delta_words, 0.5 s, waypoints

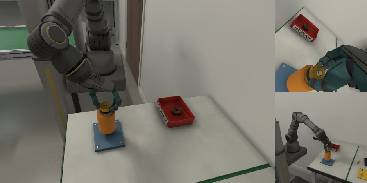R -77 333 360, 0 100 0, 100 0 -3, 26, tips 13 19 104, 18 58 105, 4 58 105. Camera 467, 3 61 79, 100 -4 0

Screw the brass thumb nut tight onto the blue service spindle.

R right 0 cw 65 close 16t502527490i499482494m500492498
